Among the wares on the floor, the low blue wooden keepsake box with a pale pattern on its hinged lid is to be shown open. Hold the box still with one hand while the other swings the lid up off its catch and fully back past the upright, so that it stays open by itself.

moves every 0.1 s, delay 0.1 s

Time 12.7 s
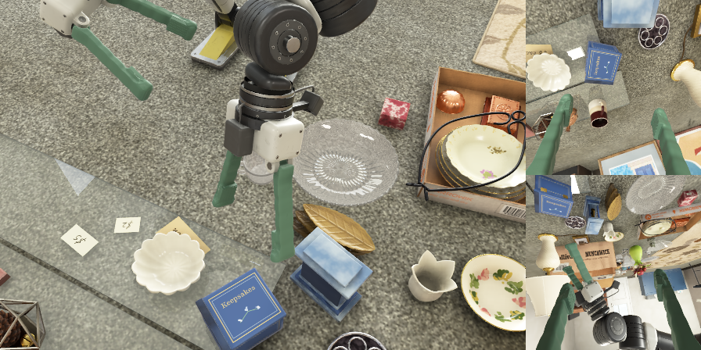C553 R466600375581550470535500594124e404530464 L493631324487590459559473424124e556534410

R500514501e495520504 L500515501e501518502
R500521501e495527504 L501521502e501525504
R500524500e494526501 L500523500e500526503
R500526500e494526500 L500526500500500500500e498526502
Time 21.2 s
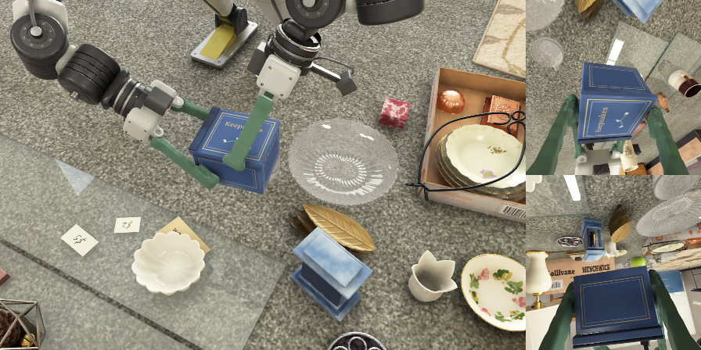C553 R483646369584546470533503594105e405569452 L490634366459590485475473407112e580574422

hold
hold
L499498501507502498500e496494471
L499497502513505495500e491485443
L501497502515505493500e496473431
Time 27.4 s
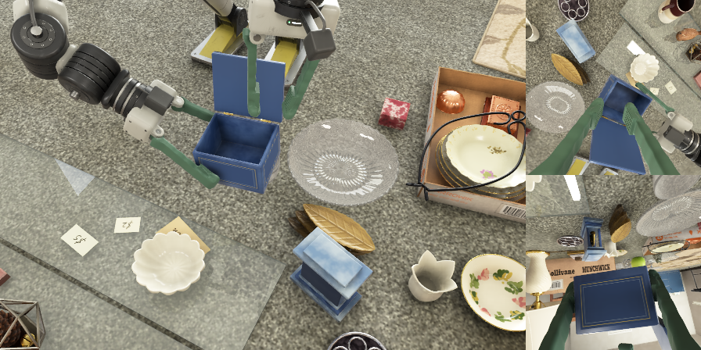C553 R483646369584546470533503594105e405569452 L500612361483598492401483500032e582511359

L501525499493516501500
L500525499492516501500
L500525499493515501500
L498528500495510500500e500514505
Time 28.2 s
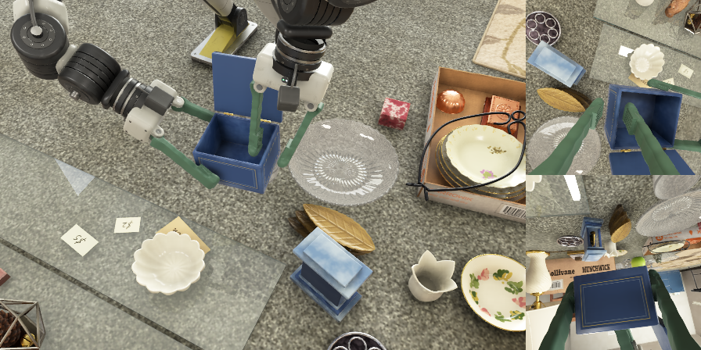C553 R483646369584546470533503594105e405569452 L500635360478596484408485536032e582524364

L499503500
hold
L500500500500499500468
hold
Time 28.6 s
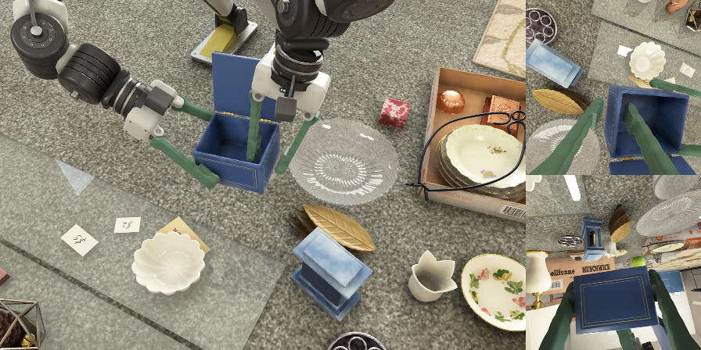C553 R483646369584546470533503594105e405569452 L499639360477596484408485537032e582525364

hold
hold
hold
hold
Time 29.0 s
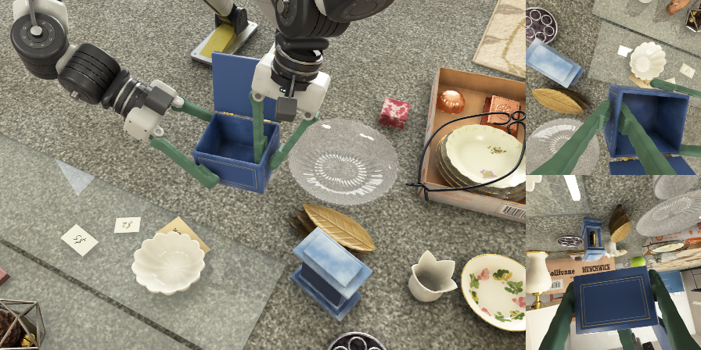C553 R483646369584546470533503594105e405569452 L499639361478596484408485536005e582525364

R500499500500500500519
hold
hold
hold
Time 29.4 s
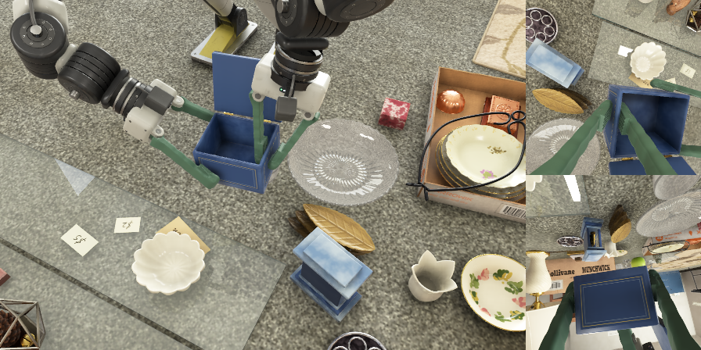C553 R483646369583546470532503595107e405569452 L499639360478596484408485536005e582525364

hold
hold
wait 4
L500498500
hold
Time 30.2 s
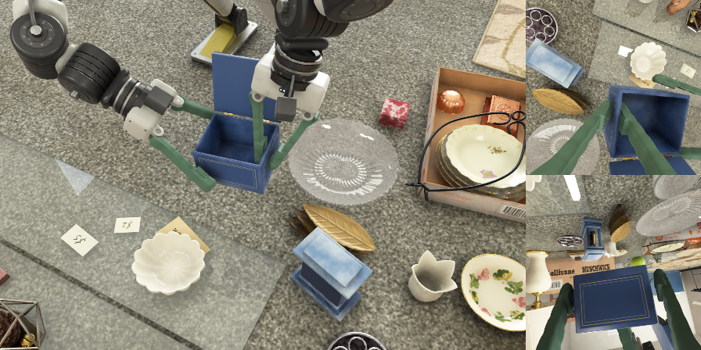C553 R483646369584546470533503595124e405569452 L499640361478596484408485536005e581526364

hold
hold
R487498504 L508499497
R472495509 L515499493500499500500
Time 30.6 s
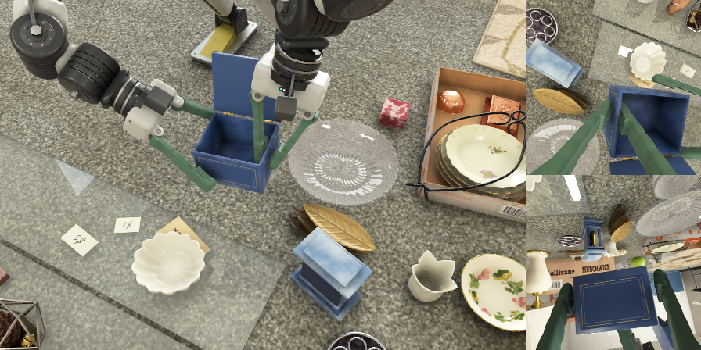C553 R482645369584546470532503595124e405569452 L499639360478596484408485536005e582525364

R461493513 L516502484500494501500
R459491514 L513506476501488502500
R466493511 L506509472501484501500
R477495508 L498510473500482501500
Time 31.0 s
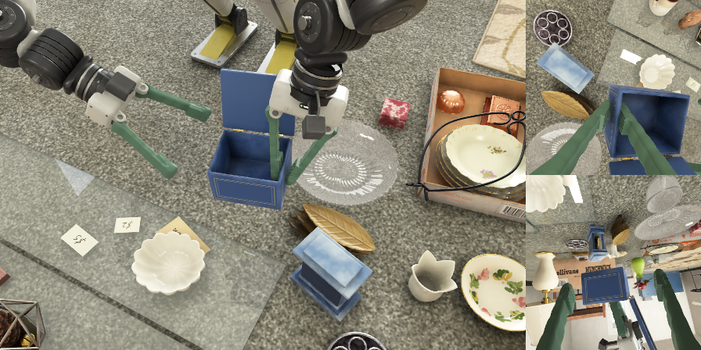C553 R467643374583546470533503594124e394574462 L505641354479596482405484527005e586524366

R488497504 L494511473500481501500
L493511473500482502500e483508495
L493511472500482502500
R501500499500500499500 L494510472500482502500
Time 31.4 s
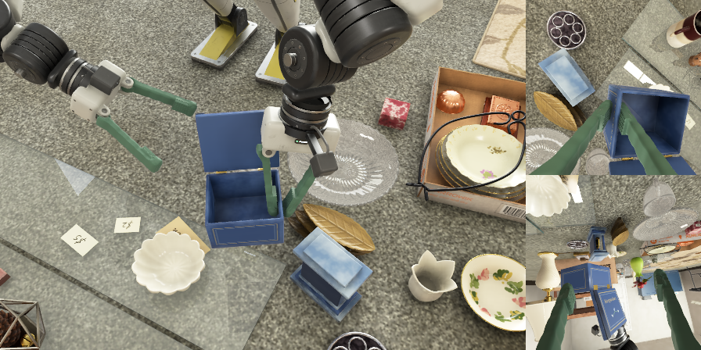C553 R461641376584546470533503594124e390574465 L503646340484596476402482496005e579528364

L494511473500482501500
R500500500 L494514473500482501500
L494522474500482501500
L495531475500483502500
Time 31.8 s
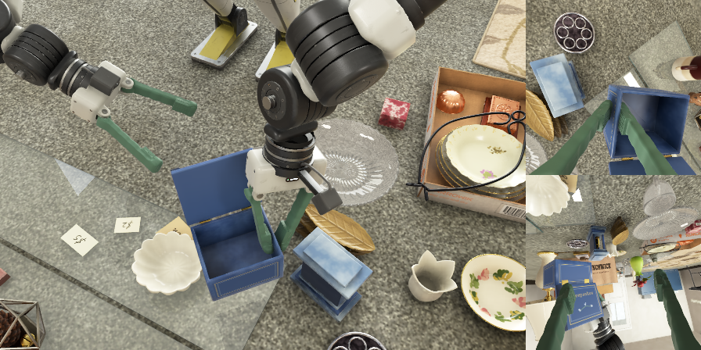C553 R461641376584545470533503594124e390574465 L500653327490596473407481469005e570533363

L496542481500487502500
L497549487499491501500e466527509
L498550493e465527512
L499548497e467527515
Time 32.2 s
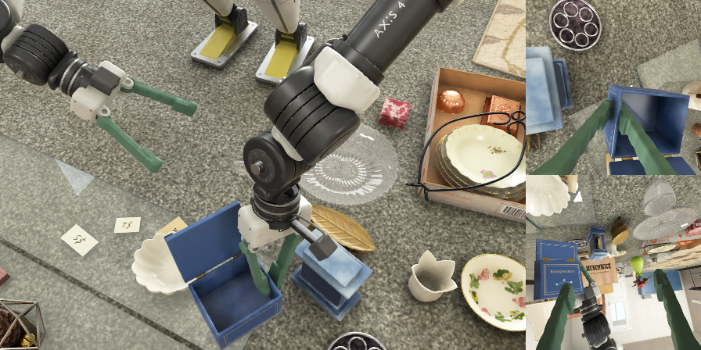C553 R461641376584545470533503594124e390574465 L498673320493596472415480452005e556544366

L500541500499500501500e470524516
L500532500
L500522500
L500516501
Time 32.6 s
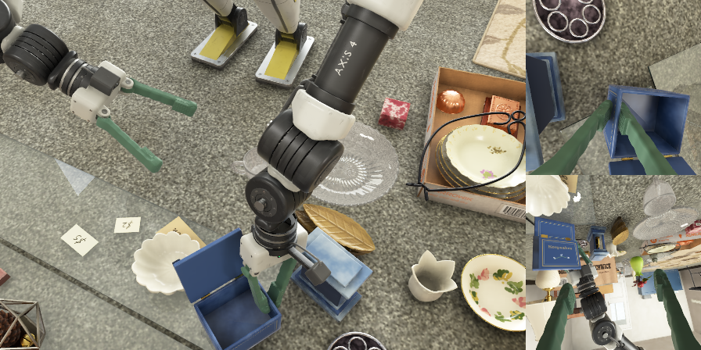C553 R461641376584545470533503594124e390574465 L498689319493596472415480452005e541555373

L500508500
hold
hold
hold
